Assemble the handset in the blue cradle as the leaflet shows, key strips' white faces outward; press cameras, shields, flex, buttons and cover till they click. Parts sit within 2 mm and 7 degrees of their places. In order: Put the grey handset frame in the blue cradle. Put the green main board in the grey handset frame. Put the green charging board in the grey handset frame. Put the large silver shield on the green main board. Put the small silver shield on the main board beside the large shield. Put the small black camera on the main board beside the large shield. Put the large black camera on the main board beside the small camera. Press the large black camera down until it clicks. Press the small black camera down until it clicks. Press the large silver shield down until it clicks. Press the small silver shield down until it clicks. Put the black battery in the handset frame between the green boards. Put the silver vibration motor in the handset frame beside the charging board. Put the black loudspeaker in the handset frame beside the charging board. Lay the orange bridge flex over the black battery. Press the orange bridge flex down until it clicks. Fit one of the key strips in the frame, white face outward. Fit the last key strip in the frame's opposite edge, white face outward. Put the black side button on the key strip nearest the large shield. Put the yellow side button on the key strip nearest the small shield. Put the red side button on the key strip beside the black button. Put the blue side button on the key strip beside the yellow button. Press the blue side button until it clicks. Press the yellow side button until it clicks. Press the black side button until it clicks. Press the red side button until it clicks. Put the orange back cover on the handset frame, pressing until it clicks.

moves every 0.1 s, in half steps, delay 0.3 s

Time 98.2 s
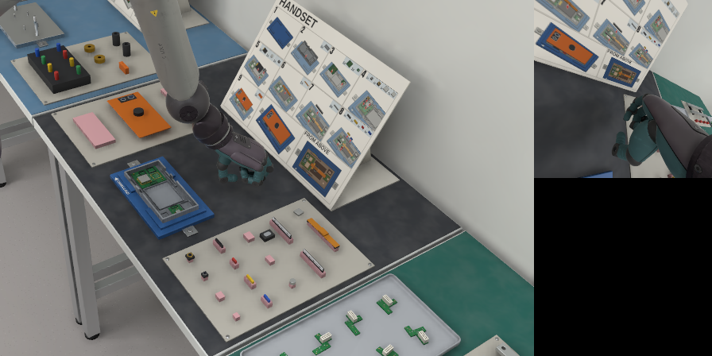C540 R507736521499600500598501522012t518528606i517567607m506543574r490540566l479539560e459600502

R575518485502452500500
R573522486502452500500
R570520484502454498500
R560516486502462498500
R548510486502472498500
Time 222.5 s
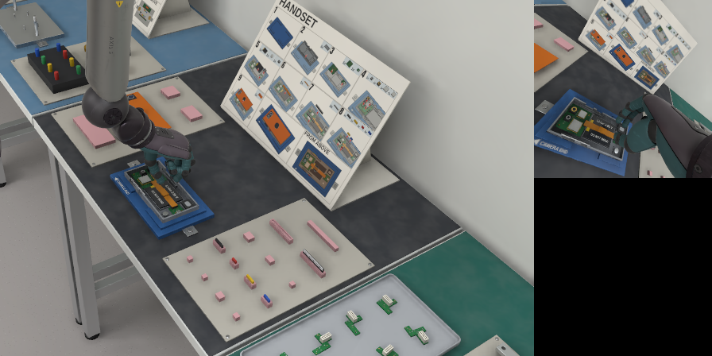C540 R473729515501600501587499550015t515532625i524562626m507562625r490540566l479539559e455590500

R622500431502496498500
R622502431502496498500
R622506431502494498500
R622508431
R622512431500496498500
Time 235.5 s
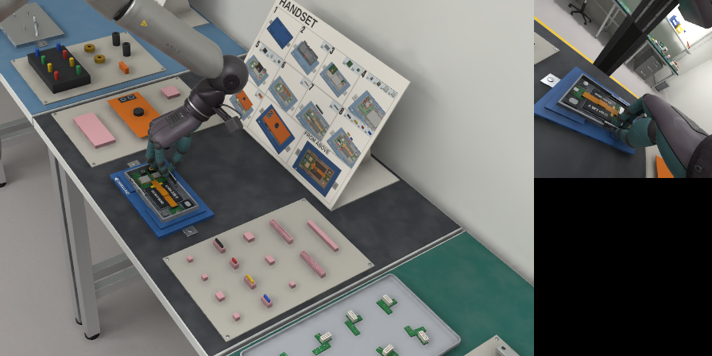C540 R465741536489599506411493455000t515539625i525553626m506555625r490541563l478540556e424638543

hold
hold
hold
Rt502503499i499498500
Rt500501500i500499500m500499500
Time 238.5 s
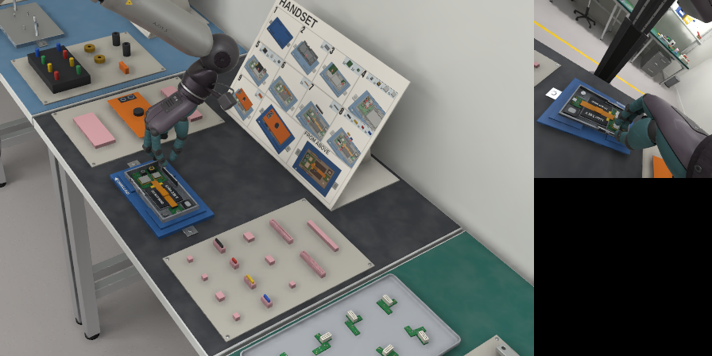C540 R466732536500600500411500455007t515536625i524558626m506557626r490541566l479539559e416632547

R500472498
R500462498
R499462496
R499472496
R500484498
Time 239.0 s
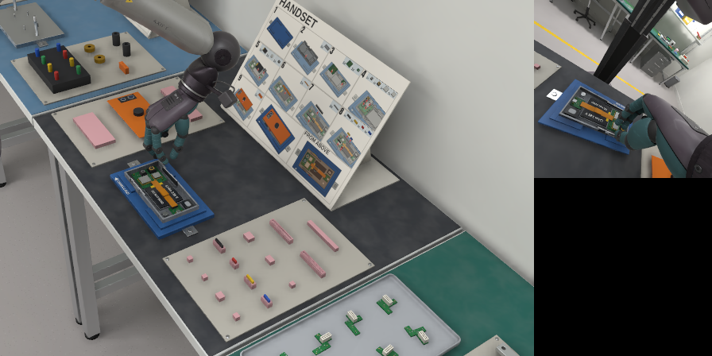C540 R466729535500600500411500455007t515536625i524558626m506557626r490541566l479539559e416630547

hold
hold
hold
hold
R501500494500498500500
R502502488502498502500
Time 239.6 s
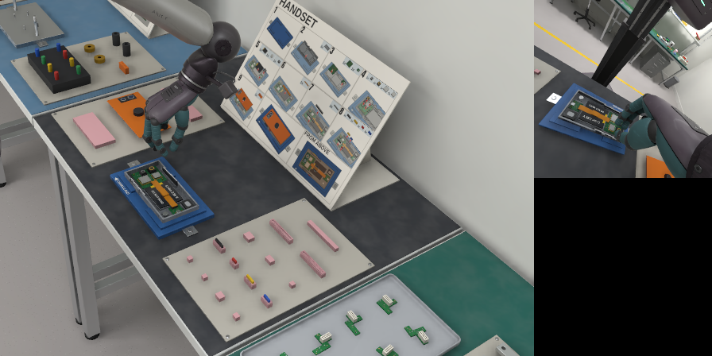C540 R466726535500600500411500455007t515536625i524558626m506557626r490541566l479539559e415628547

R503504481507496503500
R506508473509494507500e523492490
R507510466513490508500e532486486
R507512458516488510500e543480481
R506514452520486511500e551474475
R504516449524484510500e558470470
R501516445528480511500e563462463
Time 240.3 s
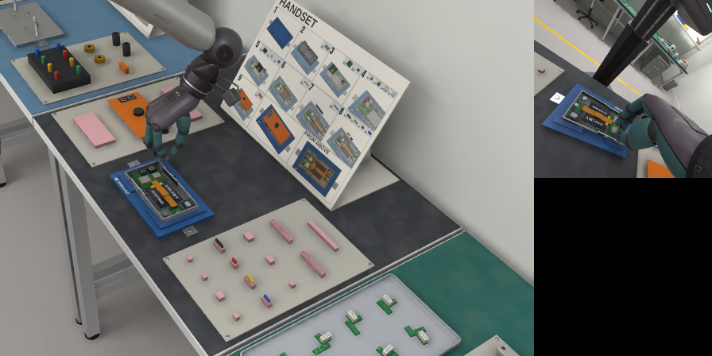C540 R467727531496600505413499451007t515536625i524558626m506557626r490541566l479539559e420626545

R497516444533476513500e570462456
R492516442535472514500e571460450
R486514443541468513500e574460443
R481512446545462513500e576452433
R476510451551458512500e577450424
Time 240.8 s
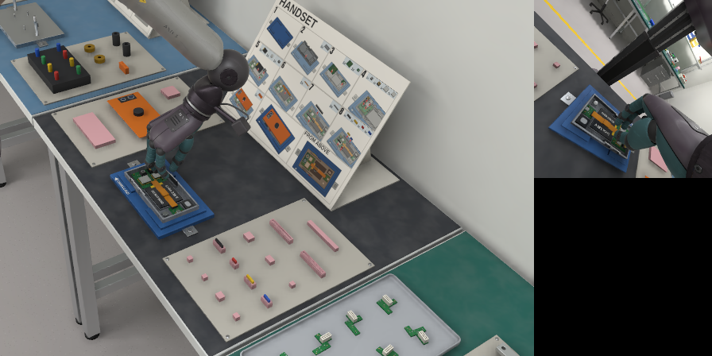C540 R467731522486596522420503440007t515536625i524558626m506557626r490541566l479539559e432619538

R473504458555454511500e577450414
R468498465560448508500e572446407
R465490473565444503500e568444397
R465484484571438498500e562440388
R468478493576434493500e555440381
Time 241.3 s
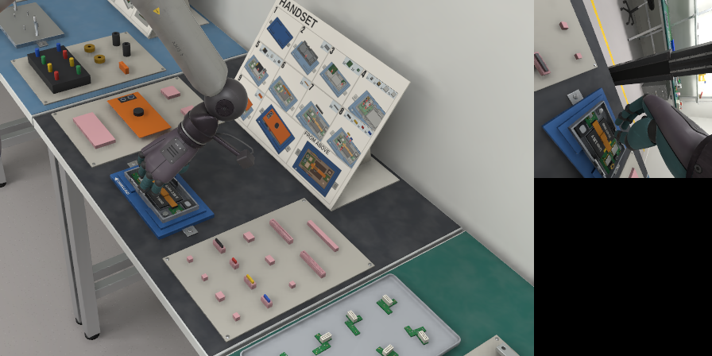C540 R462733513468583547438519424007t515536625i524558626m506557626r490541566l479539559e448609523

R474476504579430485500e548446376
R484478515581428472500e540452376
R497488533580428458500e536462374
R517500552576436445500e532480379
R538514567568448434500
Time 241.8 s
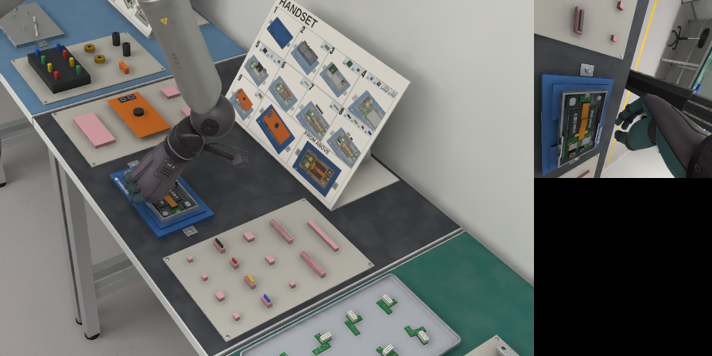C540 R455729512445555563475561425007t515536625i524558626m506557626r490541566l479539559e459597499

R557522574557464428500
R571528573542480424500
R582528565530494426500
R588526554519506430500
R590520540509512434500e522556436
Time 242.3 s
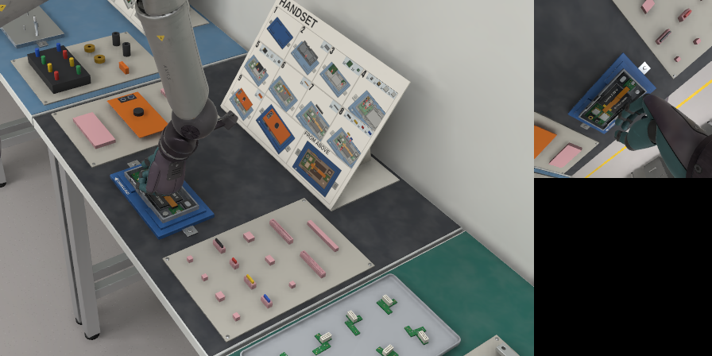C540 R461730523440548564530588463006t514536625i524558626m506557626r490541566l479539559e465597477

R589514522500518437500e518556438
R585510502488520443500e514556441
R581506484481524448500e512558439
R576500469474524454500e509560436
R566496457469526461500e506560438
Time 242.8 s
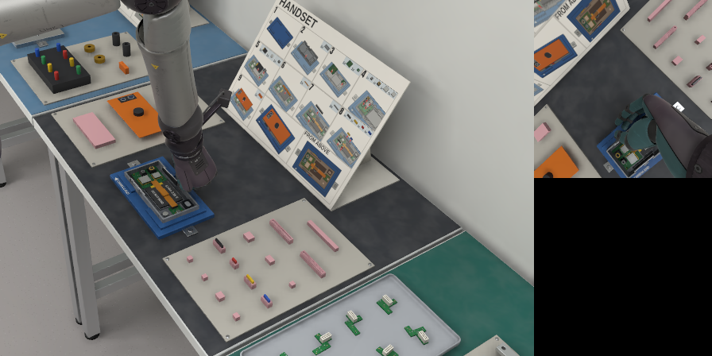C540 R480735533469563571568567470006t514536625i524558626m506557626r490541566l479539559e470607463

R557494444464526469500e503558443
R544492436462526476500e500556441
R534488427461524482500e497552444
R524486423460522489500e495548446
R513484423459522495500e492548453
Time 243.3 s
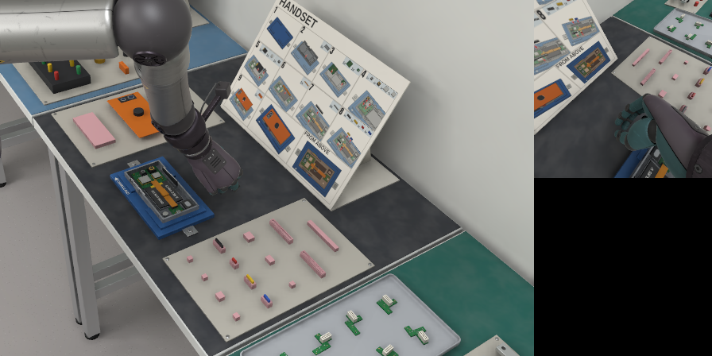C540 R496735526501581559577538448006t514536625i524558626m506557626r490541566l479539559e471617451

R506482424460520501500e493544457
R496482426462520504500e491544459
R490478429465518508500e489538461
R484480432467516510500e491534469
R482480438470512513500e489534469
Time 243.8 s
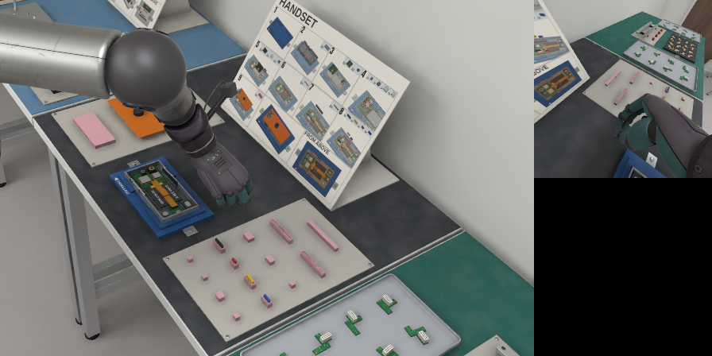C540 R501733511513592536570517431006t514536625i524558626m506557626r490541566l479539559e470625443

R481480444472510513500e489528471
R482480452476510514500e490526475
R481484459480508514500e493518485
R484486466484508511500e493518485
R486486474487506508500e494516487
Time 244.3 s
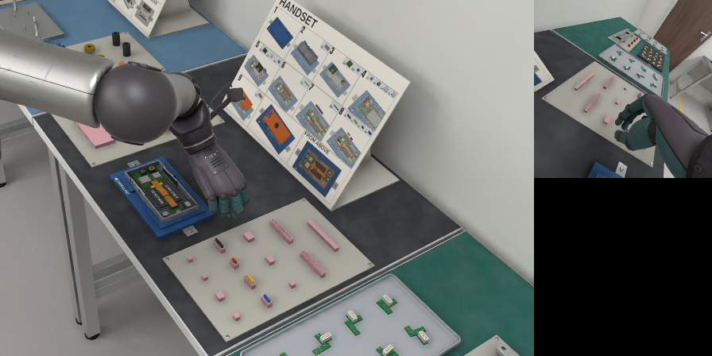C540 R498729497508599513562505421006t514536625i524558626m506557626r490541566l479539559e467632435

R488488480491504508500
R492494487
R495498493496500503500
hold
hold
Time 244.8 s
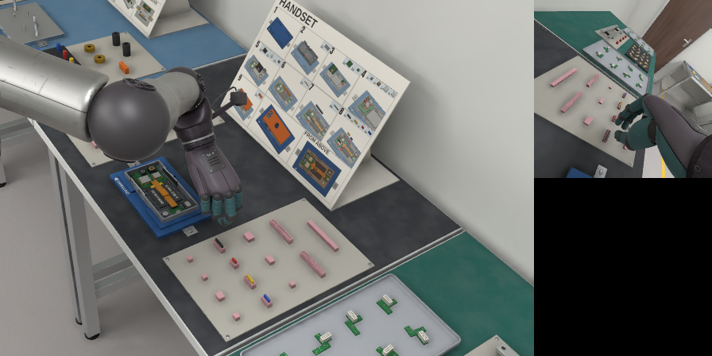C540 R495726489501600501557501418006t514536625i524558626m506557626r490541566l479539559e466635432

R498498500
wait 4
R496498501
hold
hold
R498498500
hold
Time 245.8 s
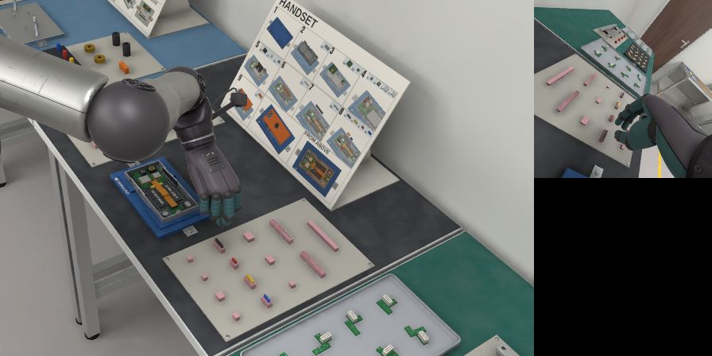C540 R494726489500600500557500418006t514536625i524558626m506557626r490541566l479539559e466635432

hold
Rt500499500i500502500m500499499
Rt500489502i500514503m499493492
Rt500472502i499531502m499484475
Rt500460499i493539498m500487460
Rt501464496i494532495m501496462
Ri494518495m501501478
Ri497507498
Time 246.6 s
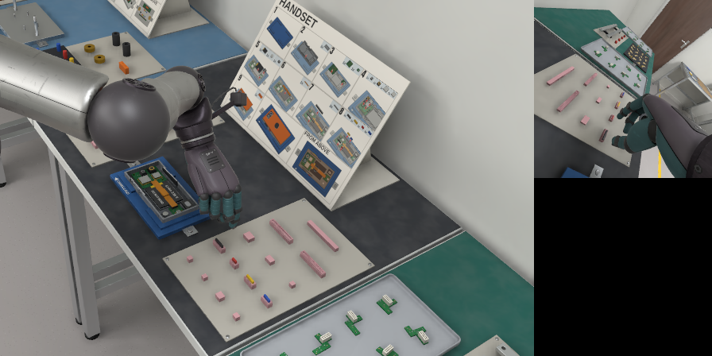C540 R494726489500600500557500418039t514510627i522588628m505541598r490541566l479539559e466635432

Rm500501497
Rm500501498
Rt500499500
R498500500t500515502i500488502
R498502500t500518499
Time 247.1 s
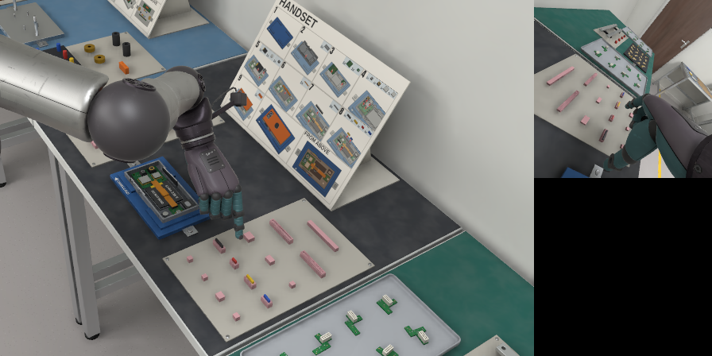C540 R494726489500600500557500418071t515488623i516606624m506544575r490541566l479539559e466635432

R498504500t500515497i500486498
R498506500t500510490i500489491
R498506500t500510485i500487483
R498508500t501510487i501489486
R498510500t501512492i501490492
R498512500t499501499i499501501m500500499
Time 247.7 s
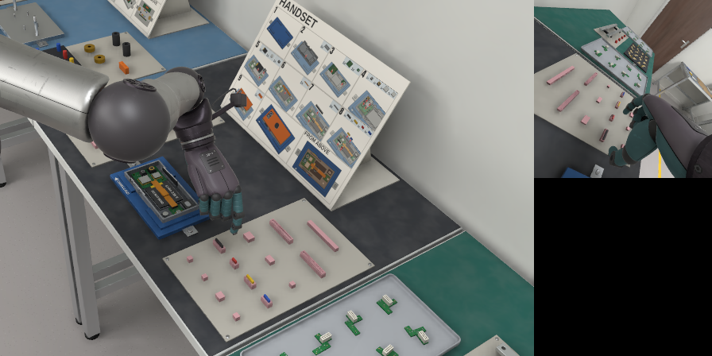C540 R494726489500600500557500418042t516508620i516587622m506544575r490541566l479539559e466636432

R498514498t500503499i500498499m500500498r500500498l500500499
R498516498t500499499i500498498m500500499r500499500l500500501
R498518498t500501499i501495498m500500499r500500499l500500499
R498518500m500500498r500500498
R498518500l500500498
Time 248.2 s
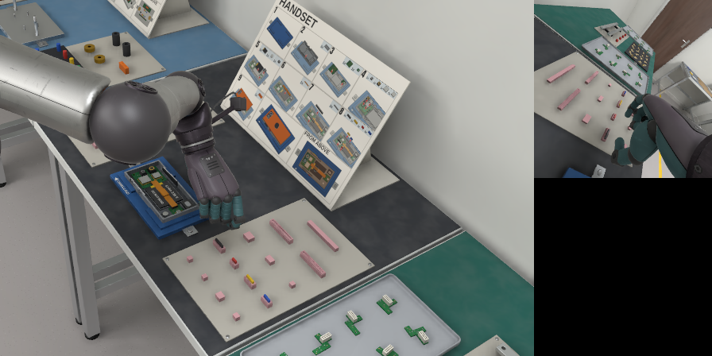C540 R494729489500600500557500418025t516520607i516575609m506544573r490540565l479539559e466637433

R498518500m500500502r500500502l500500501e498520500
R498518500t500501500i500499500m500500501r500500501l501500500e498522500
R498518500t501501500m500500502r500500502l501500502e498520500
R500516498t501502500i500498500m500500499r500500499l501500500e501510504
R498516500i500499500m500500501r500500501l500500501
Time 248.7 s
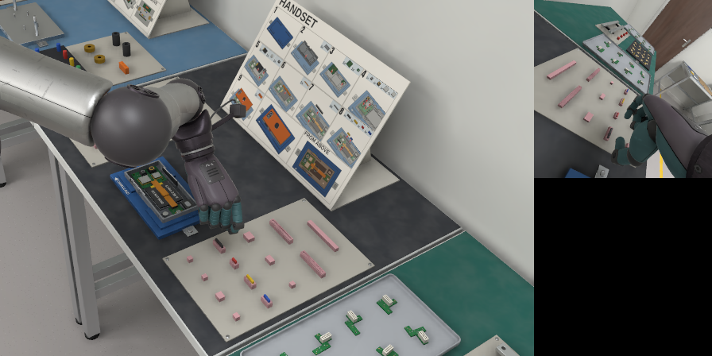C540 R494733489500600500557500418022t516520607i517571607m506544573r490540565l478539558e466640434

R498514500t500502500i500499500m500500499r500500499l500500499
R498514500i500501500m500500501r500500501l500500501
R498512498
R498510498
R498508500
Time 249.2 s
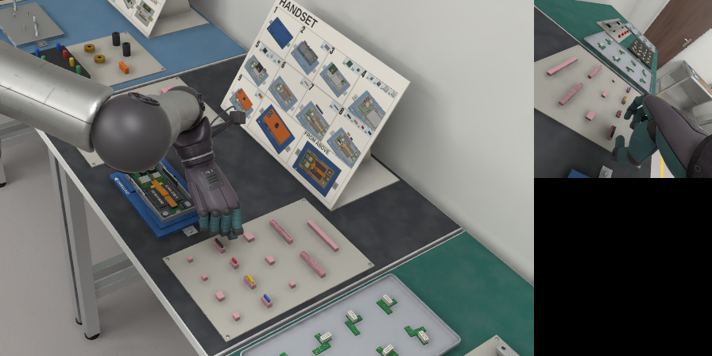C540 R495737489500600500557500418019t517523607i517570607m506544573r490540565l479539559e466642434

R498508500
R498506500
R498506500
hold
hold
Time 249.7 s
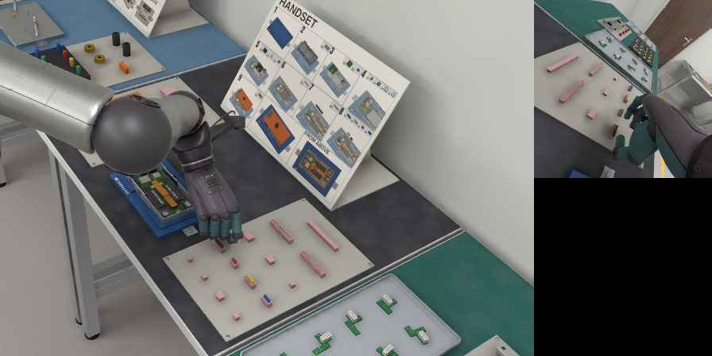C540 R494739489500600500557500418019t517523607i517571607m506544574r490540566l479539560e466643435

hold
R500514498500502500500
R499528496
R499536496
R500534498
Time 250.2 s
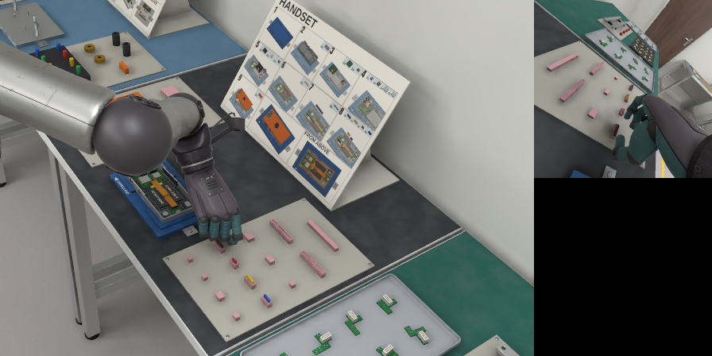C540 R495740489500600500557500418019t517523607i517571607m506544574r490540566l479539560e466644435

R500522498
hold
hold
hold
Rt501505500i501495500
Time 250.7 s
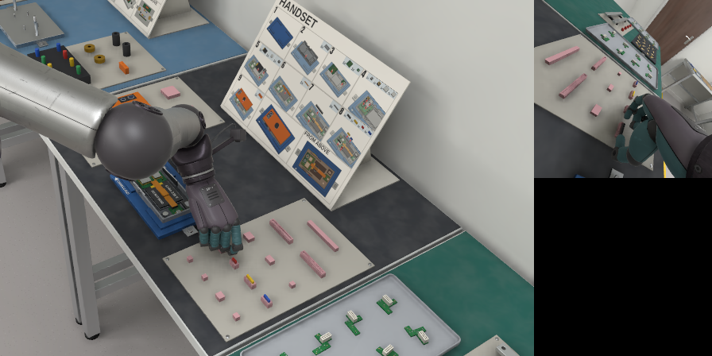C540 R495746489500600500557500418019t517523607i517571607m506544574r490540566l479539560e466647437

hold
Ri501495500
Rt500501500i500495500
Rt500497499i500495500
Ri500495500
Rt500497500i501495500
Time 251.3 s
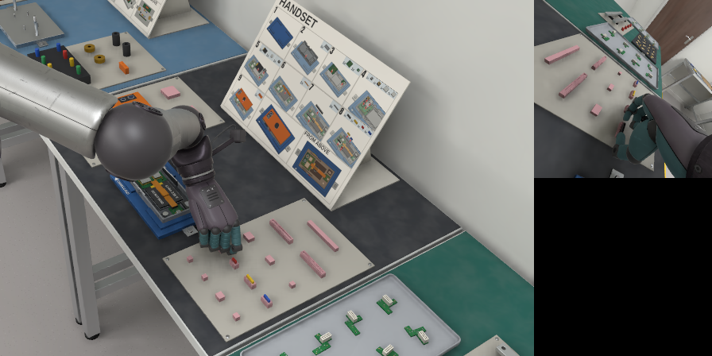C540 R495746489500600500557500418012t517527607i518565607m506544574r490540566l479539560e466647437

Rt499500500i500499500
Rt500501500m500500499r500500499l500500499
Rr500500498l500500498
Rt500501500i500499499m500500498
Rt500501500
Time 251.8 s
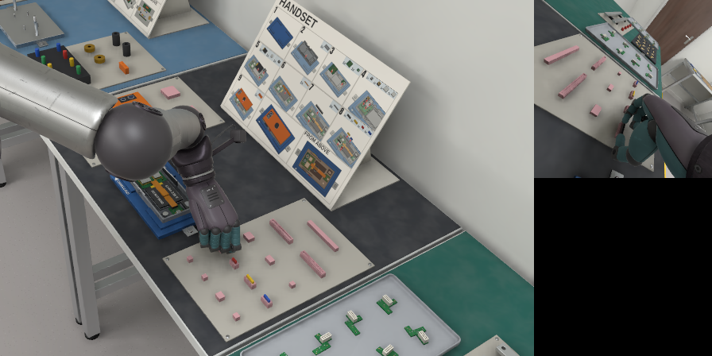C540 R495746489500600500557500418012t517525606i518561608m506544574r490540566l479539560e466647437

hold
hold
hold
hold
R498498500
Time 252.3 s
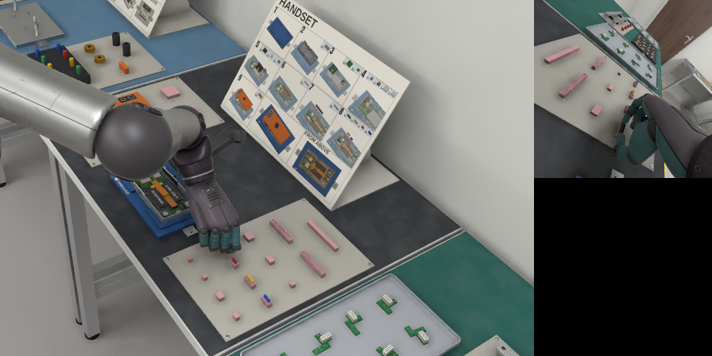C540 R495746489500600500557500418011t517526606i518561608m506544572r490540564l478539558e466647437

R498490500
R498480500e499494494
R498468500e498488488
R498462500
R498468498
hold
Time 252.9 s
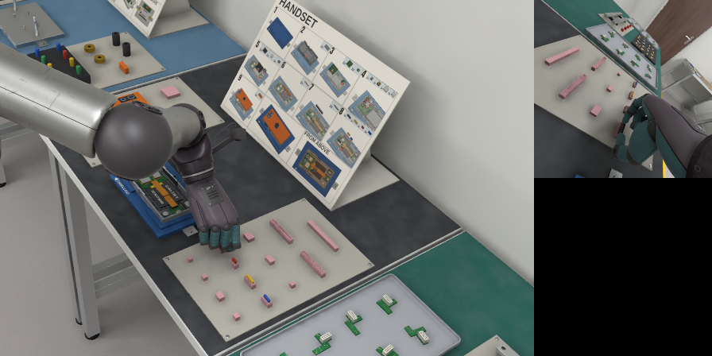C540 R495744489500600500557500418012t517526606i518561608m506544572r490540564l478539558e466646436

hold
hold
R500498500
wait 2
R484494513500500498500
R466488526
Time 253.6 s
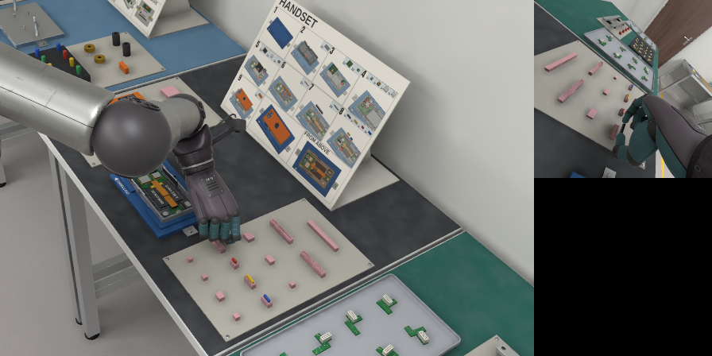C540 R495740489500600500557500418012t517526606i518561608m506544572r490540564l478539558e466644435

R441484548497500496500
R421482564495500495500e514520557
R409484574493498495500e517524574
R402486579491498495500e523504602
R402492581491498495500e528476629
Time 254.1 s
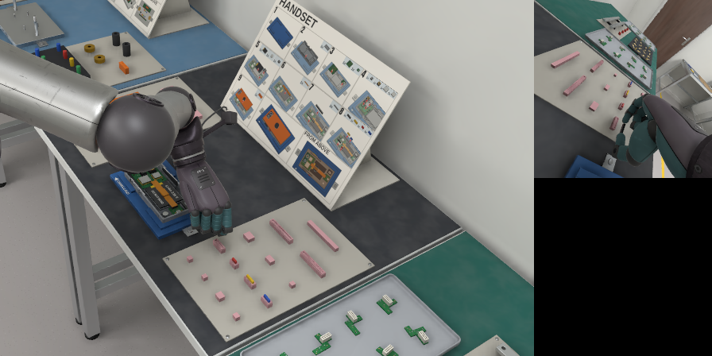C540 R488738495502600499557498418012t517526606i518561608m506544572r490540564l478539558e467645440

R402496581491498495500e524458654
R400500582493498495500e513454664
R400504580493500495500e499464664
R403508577493500495500e485484655
R411514572493500497500e475494642
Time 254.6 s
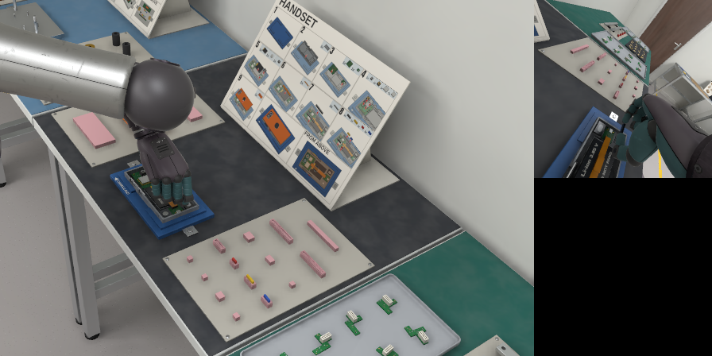C540 R468736511505600493558491419012t517526606i518561608m506544572r490540564l478539558e472642465

R427514559e471496618
R444514544496498499500
R468508526
hold
hold
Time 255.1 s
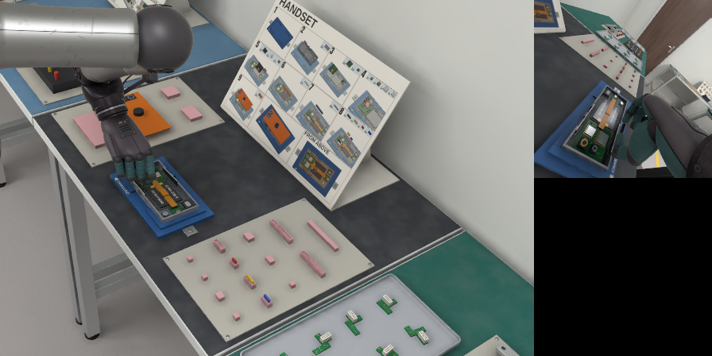C540 R452739525508599489558487419012t517526606i518561608m506544572r490540564l478539558e468639493

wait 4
R499498496
hold
hold
hold
R502504498
R502510498
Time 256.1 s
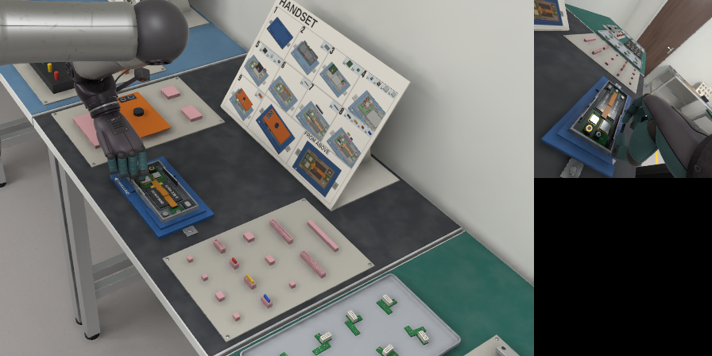C540 R450739526508599489558486420012t517526606i518561608m506544572r490540564l478539558e467640495

R502514498
R500516498
R498512498
R498508498
R498504500
R498502500502498502500
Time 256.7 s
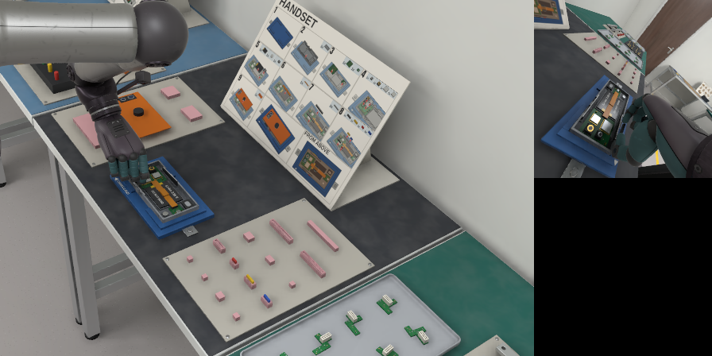C540 R450742526508599489558486420012t517526606i518561608m506544572r490540564l478539558e466641496

R498502500509498505500
R500504498516500510500
R501506496518500513500
R503508495518500513500
hold
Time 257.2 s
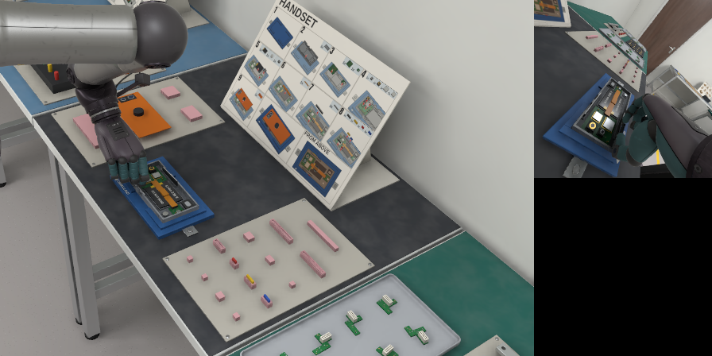C540 R450743527507599491559488420012t517526606i518561608m506544572r490540564l478539558e467641494

Ri500499500
hold
Rt500499500i500501500
Rt500497500i500503500
hold
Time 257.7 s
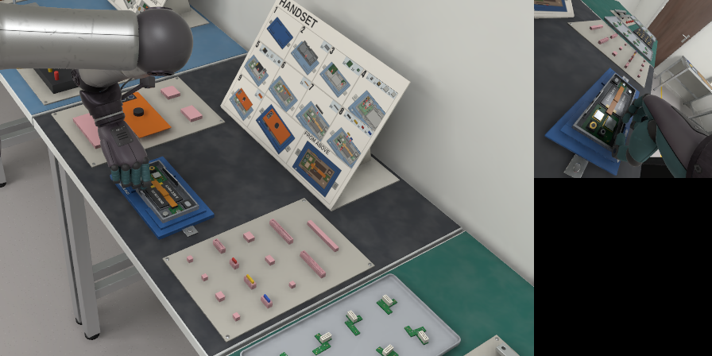C540 R450744527501600500559500419012t517526606i518561608m506544572r490540564l478539558e469640489

Rt500501500i499505500m500500501r500500501l500500501
Rt500503500m500500502
R500494498r500500501
R499488496r500500501
R499474496l501500501
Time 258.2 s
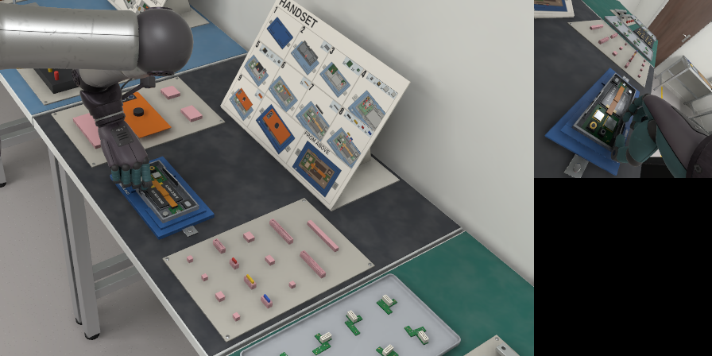C540 R450744527501600500559500419015t517525606i517566608m506544572r490540565l478539558e469640489

R499462496
R498456498
R498458498
R500470498
hold
